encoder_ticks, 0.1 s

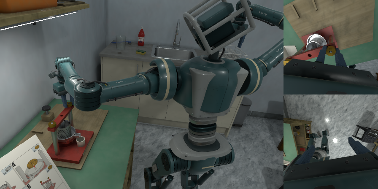R joints 7 134 28 108 -36 101 -147, 292 -297 1291, 0 0 -100, 0 -100 0, 110. L joints 87 117 -86 101 -88 91 -158, 212 615 1007, 0 0 -100, 61 -80 0, 28. Torso joints 425. Base. Camera -639 503 1533, 84 -26 -49, -25 -97 8
2126,3575,2362,3278,1639,3202,374,110,3039,3374,1072,3196,1042,3088,247,28,425,0,0,2048

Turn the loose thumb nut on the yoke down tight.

2126,3575,2362,3278,1639,3201,374,110,3038,3375,1074,3196,1042,3088,244,18,425,0,0,2048
